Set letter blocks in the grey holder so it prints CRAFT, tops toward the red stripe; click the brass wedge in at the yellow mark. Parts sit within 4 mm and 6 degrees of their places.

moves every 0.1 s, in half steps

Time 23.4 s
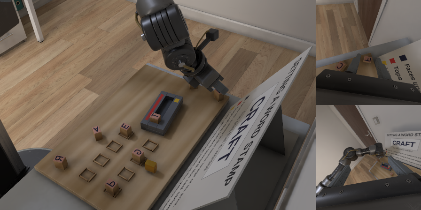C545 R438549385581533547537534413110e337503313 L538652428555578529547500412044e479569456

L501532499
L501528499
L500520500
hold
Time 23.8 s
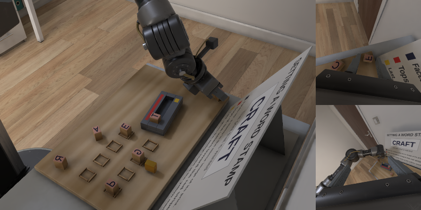C545 R438549385581533547537534413110e337503313 L539657428555578529547500412044e479573455

L500502500
hold
hold
L499500501500500500460
L499500501500500500460
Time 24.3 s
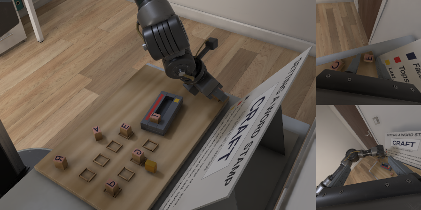C545 R438549385581533547537534413110e337503313 L539657428555578529547500412044e479573455

L500498500500500500460
L500498500500500500461
hold
hold
L500496500
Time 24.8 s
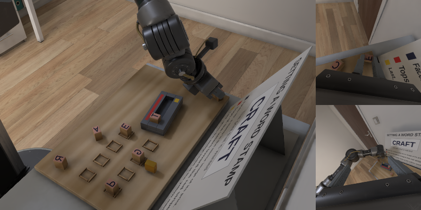C545 R438549385581533547537534413110e337503313 L539657428555578529547500412023e479573455

L500490500
L500476500
L500458500
L496446499500506500500
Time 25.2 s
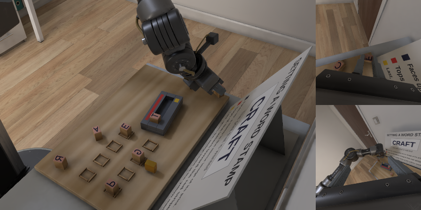C545 R439549385581533547537534413110e337503313 L539652428555578529547500412023e479570455

L491446497500514500500
L484456490500532500500
L474474483497554500500
L463490478496572499500e518454602
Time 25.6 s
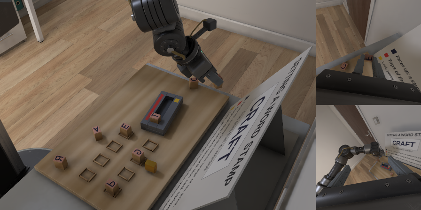C545 R438549385581533548537534413110e337503313 L535643425561578516526499403023e482560466

L456498474494584500500e515462616
L450500471493590501500
L450500471494590503500
L450500471494590503500
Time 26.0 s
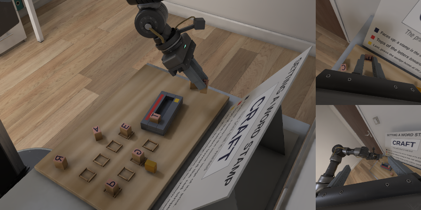C545 R438549385581533548537534413110e337503313 L525643420558578475465496406023e485555490

L447500471493592504500
L447500471493594504500
L449500472493594504500e496536567
L449500472496592504500
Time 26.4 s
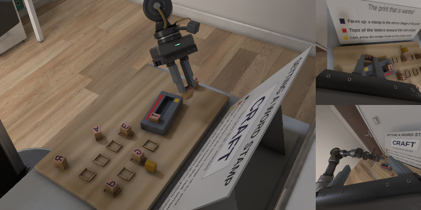C545 R438549385581533548537534413110e337503313 L514643414527578443415492447023e485560508

L446502472497592506500
L447500474497592506500
L449500475499588504500
L453502479500578506500
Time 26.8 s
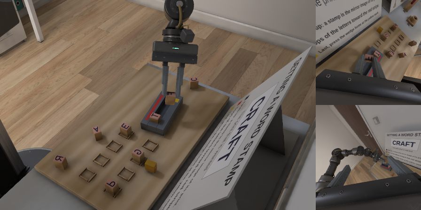C545 R438549385581533547537534413110e337503313 L503643409484577438401488510023e486561504

L463502483501560504500
L476508490500540503500
L487518496500522500500
L494528500
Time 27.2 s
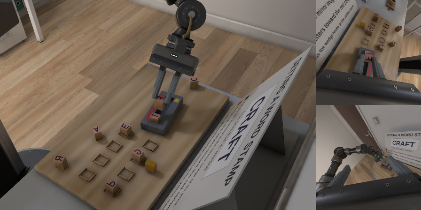C545 R438549385581533547537534413110e337503313 L497645407464577447410486541023e486562493

L499528501
L500522500500500500500e503522497
L500512500
hold
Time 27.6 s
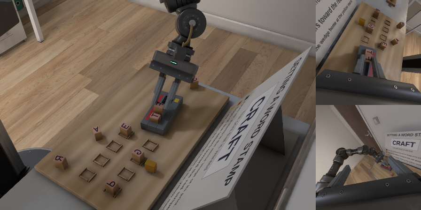C545 R439549385581533547537534413110e338503313 L497649407464577447410486542023e487565492

L500500500
L500500500
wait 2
L500504500
L500506500
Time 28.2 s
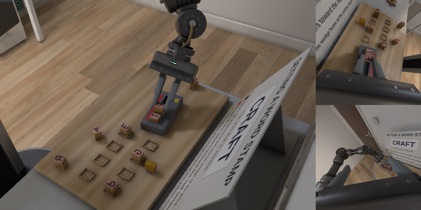C545 R438549385581533547537534413110e338503313 L497650407464577447410486542023e487566492

L500508500
L501510499
L499512499497500492500
L494512500491500483500
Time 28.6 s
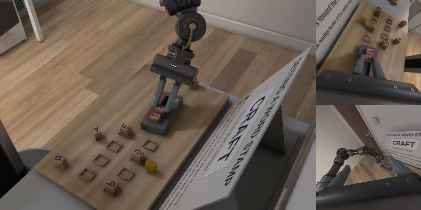C545 R438549385581533547537534413110e338503313 L497652407465577447410488542023e487567492

L494510500491500480500
L496510499494500486500
L499506496
L499506496499500499500
